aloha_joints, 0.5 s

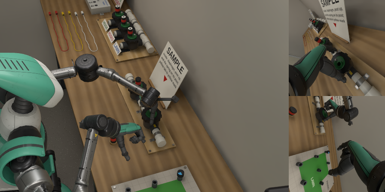R joints 117 76 -61 131 82 -87 5, 469 -250 247, 32 -39 -87, 77 64 0, 56, tips 15 -2 124, 15 95 125, 6 43 74, -10 40 66, -21 39 59. L joints 115 2 -94 59 70 -115 123, 625 40 100, -1 0 -100, -28 -96 0, 96, tips 15 12 123, 24 -106 124, 7 -106 125, -10 -40 66, -21 -39 59. Torso joints 131. Base. Camera 230 -1069 1317, 22 69 -69, 96 -28 3
[2.016, 0.034, -1.634, 1.027, 1.216, -2.007, 2.146, 1.00, 0.015, 0.012, 0.123, 0.024, -0.106, 0.124, 0.007, -0.106, 0.125, -0.010, -0.040, 0.066, -0.021, -0.039, 0.059, 2.036, 1.321, -1.068, 2.293, 1.437, -1.526, 0.093, 0.59, 0.015, -0.002, 0.124, 0.015, 0.095, 0.125, 0.006, 0.043, 0.074, -0.010, 0.040, 0.066, -0.021, 0.039, 0.059, 0.131, 0.000, 0.000, 0.000]

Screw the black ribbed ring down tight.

[2.075, -0.127, -1.870, 0.736, 1.513, -2.000, 2.342, 1.00, 0.015, 0.012, 0.123, 0.024, -0.106, 0.125, 0.007, -0.106, 0.125, -0.010, -0.040, 0.066, -0.021, -0.039, 0.059, 2.032, 1.325, -1.070, 2.295, 1.436, -1.522, 0.092, 0.59, 0.015, -0.002, 0.124, 0.015, 0.095, 0.125, 0.006, 0.044, 0.073, -0.010, 0.040, 0.066, -0.021, 0.039, 0.059, 0.132, 0.000, 0.000, 0.000]
